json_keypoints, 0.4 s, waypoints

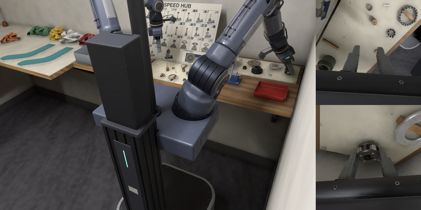R 581 -430 873, 25 -43 -87, 87 50 0, 40. L 385 196 977, 0 0 -100, -84 -54 0, 31. Base. Camera -661 -476 1501, 67 46 -58, 51 -86 -9
{"right": {"points": [551.0, -378.7, 977.4, 555.3, -445.3, 873.3, 607.1, -415.4, 873.5]}, "left": {"points": [384.3, 196.3, 1097.0, 363.1, 182.5, 977.0, 406.1, 210.1, 977.1]}, "base": [0.0, 0.0, 0.000]}

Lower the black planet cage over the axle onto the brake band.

{"right": {"points": [546.1, -370.2, 1000.8, 567.6, -427.0, 896.8, 585.3, -416.8, 896.9]}, "left": {"points": [384.2, 196.4, 1097.1, 363.0, 182.5, 977.0, 406.0, 210.2, 977.1]}, "base": [0.1, 0.0, 0.000]}
